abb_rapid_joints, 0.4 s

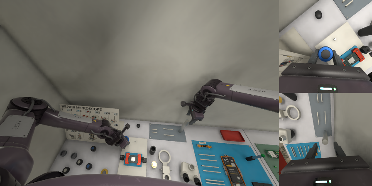R joints 97 50 -123 93 -62 3 -137, 489 -297 225, 0 0 -100, 100 0 0, 55. L joints 68 43 -125 107 -25 -32 -85, 359 124 79, 22 -20 -95, -67 -74 -1, 45. Torso joints 946. Base. Head 5 48. Camera 136 7 835, 67 6 -74, 9 -100 0
T_ROB_R: MoveAbsJ [97.4,49.9,-123.3,93.1,-61.9,3.0,-137.3], vmax, fine, tool0;
T_ROB_R: g_MoveTo 55.3;
T_ROB_L: MoveAbsJ [68.3,42.5,-125.0,106.9,-24.8,-32.1,-84.9], vmax, fine, tool0;
T_ROB_L: g_MoveTo 44.8;
Set_torso [945.8];
Set_base [0.0,0.0,0.0];
Set_head [5.0,47.6];

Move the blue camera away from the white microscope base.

T_ROB_R: MoveAbsJ [97.3,49.7,-123.4,92.8,-61.8,3.1,-137.4], vmax, fine, tool0;
T_ROB_L: MoveAbsJ [60.8,61.6,-124.4,110.5,-16.1,-21.3,-125.8], vmax, fine, tool0;
T_ROB_L: g_MoveTo 35.1;
Set_base [0.0,-0.2,0.0];
